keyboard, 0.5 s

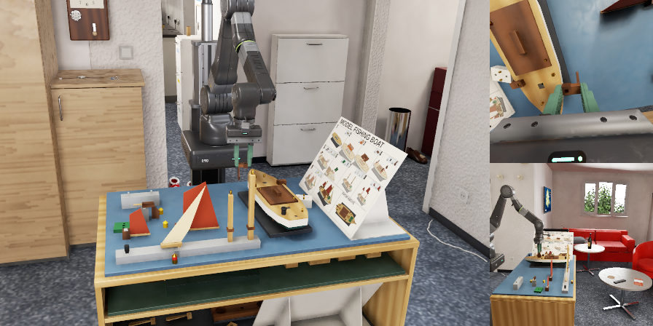R 7 537 1429, 0 100 0, -99 0 -14, 30. Base. Camera 713, 1 35 94, 100 -3 0

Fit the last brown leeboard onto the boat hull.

> d33 f43 s2 q9 j1 x30
